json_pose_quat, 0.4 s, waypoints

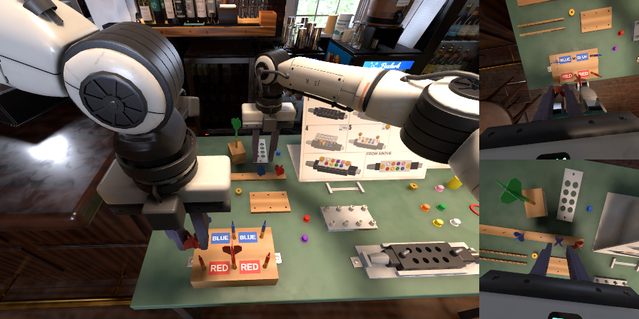R 588 -61 946, -1 0 -100, 5 -100 0, 36. L 289 79 1037, 0 0 -100, 5 -100 0, 24. Base. Camera 153 2 1351, 72 1 -69, 2 -100 0
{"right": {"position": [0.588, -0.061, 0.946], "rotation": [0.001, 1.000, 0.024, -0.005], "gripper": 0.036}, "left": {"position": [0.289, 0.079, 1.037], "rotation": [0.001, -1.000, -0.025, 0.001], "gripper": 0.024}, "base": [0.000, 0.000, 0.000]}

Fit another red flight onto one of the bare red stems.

{"right": {"position": [0.588, -0.060, 0.939], "rotation": [0.000, 1.000, 0.024, 0.000]}, "left": {"position": [0.289, 0.079, 1.038], "rotation": [0.000, -1.000, -0.025, 0.001], "gripper": 0.000}}
